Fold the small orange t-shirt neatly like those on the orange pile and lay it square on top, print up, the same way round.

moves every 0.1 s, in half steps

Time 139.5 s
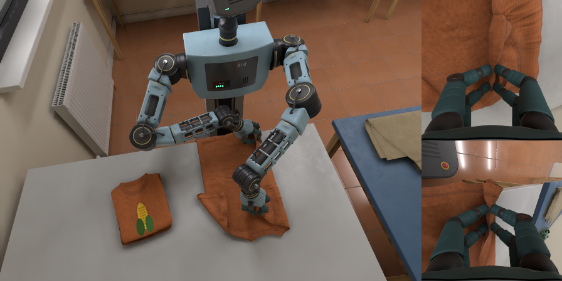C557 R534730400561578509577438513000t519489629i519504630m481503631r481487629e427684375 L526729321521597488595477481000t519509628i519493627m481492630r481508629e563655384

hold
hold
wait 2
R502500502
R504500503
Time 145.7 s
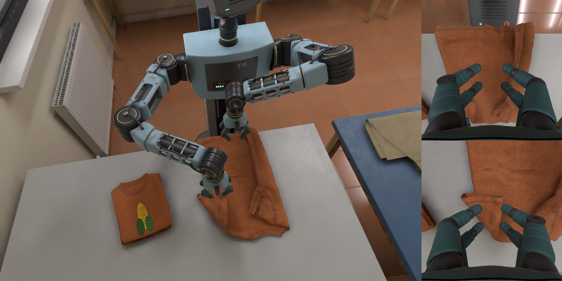C557 R491713333500600501599500514030t519477631i519523631m481523631r481477631e424659372 L510706389500600500599500513033t519525631i519475631m481475631r481525631e582628394

hold
R502498502500500500500
L502500502
hold
R504498501t500505500i500495500m500495500r500505500 Lt500496500i500506500m500505500r500495500
R512498500500504500500 L507502505
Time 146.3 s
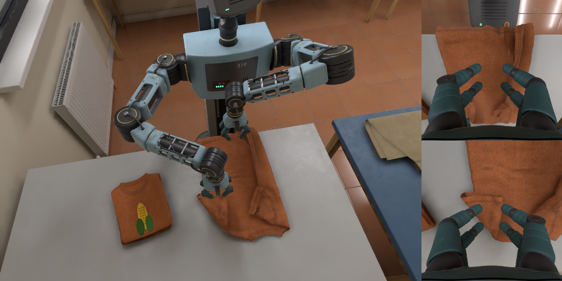C557 R491713333500600500599500514028t519478631i519522631m481522631r481478631e425659372 L509706389500600500599500514032t519524631i519476631m481476631r481524631e582628394

R525500497500508500500i500495500m500495500r500505500 L515504508t500496500
R543500494500514500500t500505500i500495500m500495500r500505500 L528506514t500496500i500506499m500505500r500495500
R560502490500518500500i500495500m500495500r500505500 L540510518t500496500i500506499m500505500r500495500
R576502488500524500500t500505500i500495500m500495500r500505500 L548516521t500496500i500505500m500505500r500495500e540498516
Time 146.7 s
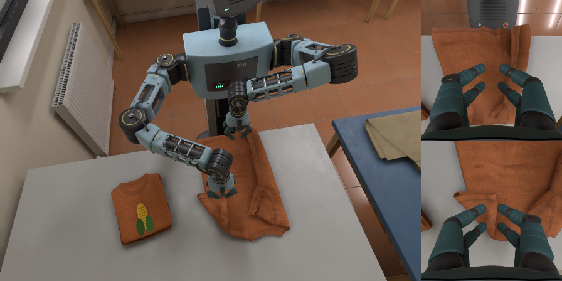C557 R496713332500600501600500507016t519484631i519516631m481516631r481484631e430659370 L513707391500600500599500514019t519519631i519483631m481482631r481518631e585628395

R585504488498528500500t500505500i500495500m500495500r500505500 L553522524t500496500i500504500m500505500r500495500
R587506488498530500500t500505500i500495500m500495500r500505500e589496486 L555526526500498500500t500496500i500504500m500505500r500495500
R587510488498532500500t500505500i500495500m500495500r500505500 L553530526t500496500i500505500m500505500r500495500
R583512485498532500500t500505500i500495500m500495500r500505500 L549532523t500496500m500505500r500495500
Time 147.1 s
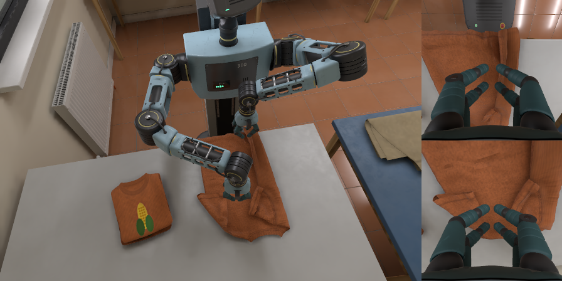C557 R510714330500600501600500491004t519490631i519511631m481510631r481490631e443659367 L521711394500600500599500514009t519514631i519488631m481487631r481513631e593629398

R579514485498532500500t500505500i500495500m500495500r500505500 L547534523t500496500i500504500m500505500r500495500
R575516486498532500500t500504500i500495500m500495500r500505500 L543536522t500496500i500505500m500505500r500495500
R572518488498532500500t500506497i500489495m500489495r500511495 L542538520500498498500t500496500m500505500r500495500
R568520487498530500500t500516491i500475485m500475485r500525485 L540542520t500496500i500504500m500504500r500496500
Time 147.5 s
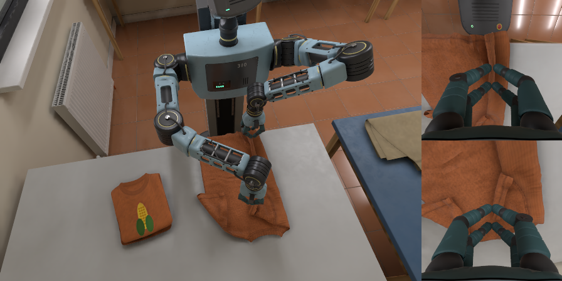C557 R522717327500600501597501474000t519494631i519507631m481506632r481494632e458660368 L529717397500600500599500515000t519509631i519493631m481493631r481507631e599631400

R566524487498528500500t500511495i500482491m500482491r500518491 L538544519t500496500i500503500
R562536487498524500500t500504499i500494497m500493497r500507497 L534548517t500499500i500502499e518516502
R558550488498520498500t500502499i500496498m500496498r500504498 L528552514t500493497i500512494m500513494r500487494e510516497
R544558492498514498500t500502499i500496498m500496498 L519552511t500497498i500507497m500507497r500493497
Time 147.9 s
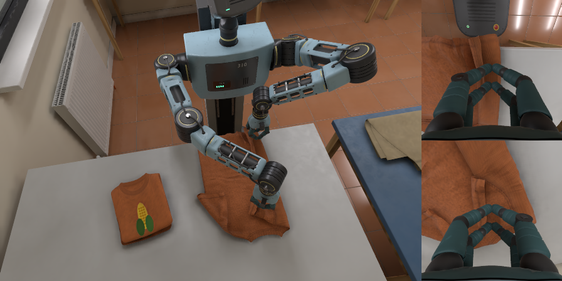C557 R533722324500600501592501460000t519494631i519506631m481506631r481494631e473663372 L535724400500600500599500515000t519507631i519494631m481494632r481506632e602634401

R525558495t500502499i500496498r500504498 L509548505i500506498
R510550499498504500500t500502499m500496498 L501540504i500505498
R502540502 L500530502
R500524502t500506497i500489495m500489495r500511495 L498518502
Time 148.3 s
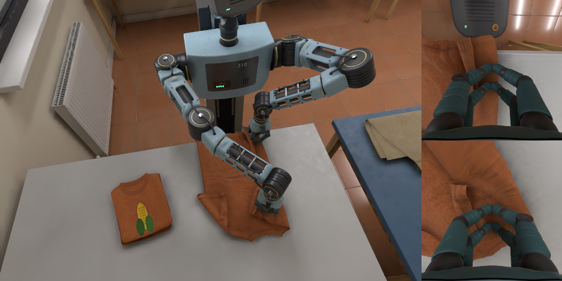C557 R537730324500600501590500457000t519494631i519507631m481506631r481494631e480668375 L536731400501600500599499515000t519507631i519495631m481494631r481506631e601637399

Rt500517491i500475484m500475484r500526484 Lt500488494i500519490m500520489r500480489
Rt500525483i500464471m500464471r500537471 Lt500478488i500532478m500533477r500467477
Rt500525483i500464471m500463470r500537470 Lt500474483i500537470m500538469r500462469
Ri500464471 Lr500462469
Rm500464471
R495500503t500524484i500463471 Lt499476484
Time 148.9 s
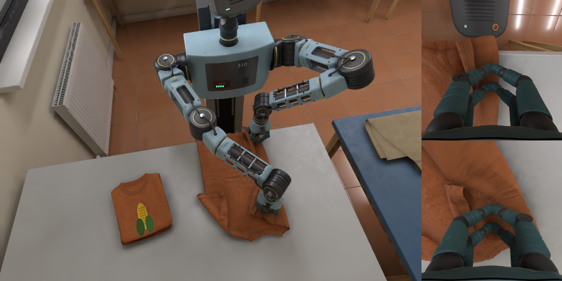C557 R537732324500600500590500457000t519496629i519505630m481505630r481495630e481669376 L536732400501600500599499515000t519505630i519496630m481495631r481505631e601638398

Rt500517490i500471480m500471480r500529479 L498500502t499483490i500528479m500530478r500470478
R491500505t500493500i500499496m500499496r500501496 L494500501t500505499i500501496m500502495r500497495
R491500507t500472502i500528501m500529501r500471501 L492500501t500525502i500472501m500473501r500527501
R489500507t500468502i500537501m500537501r500463501 L490500501t500530502i500465502m500465501r500534501
